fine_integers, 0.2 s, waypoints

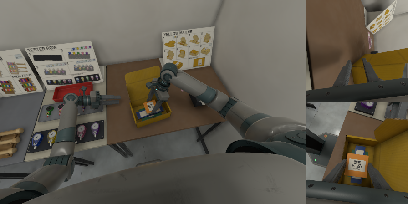R 490 -82 119, -5 34 -94, 99 14 0, 75. L 606 120 75, 13 -90 -43, 6 -42 90, 40. Base. Head -12 58. Camera 122 -15 763, 52 -11 -85, -21 -98 0
49018,-8181,11859,-18756,-21604,-3304,7500,60575,12038,7505,20069,1361,912,3977,0,0,0,-2098,10125

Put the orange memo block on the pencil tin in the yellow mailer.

49592,-7877,10373,-18752,-21604,-3315,6939,60619,12057,7477,20076,1369,901,3977,-3,10,3,-2095,10124
